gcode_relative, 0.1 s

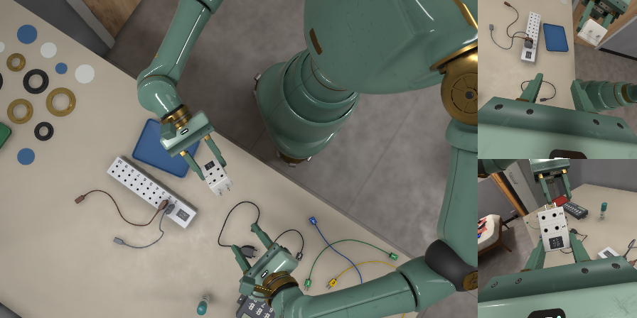R 471 184 231, -23 91 -35, 97 21 -7, 44. L 454 362 236, 21 -69 -69, -88 -44 18, 56. Camera 432 246 994, -3 -8 -100, -93 36 0

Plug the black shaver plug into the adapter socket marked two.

T1 G91 G1 X0.9 Y0.7 Z0.0 A-1.3 B-1.0 C-0.7 S34.5
T2 G91 G1 X2.1 Y12.2 Z-22.7 A4.1 B1.9 C2.9 S55.6
